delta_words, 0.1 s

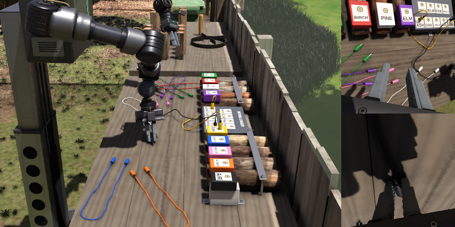R -81 832 1566, 10 94 -34, 96 0 28, 13. L 24 556 2040, 31 85 -43, -38 -31 -87, 27. Base. Camera 1701, 0 42 91, 100 0 0

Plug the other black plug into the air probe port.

R right 1 up 26 near 4 cw 1 tipleft 1 close 13 L right 0 B500500500
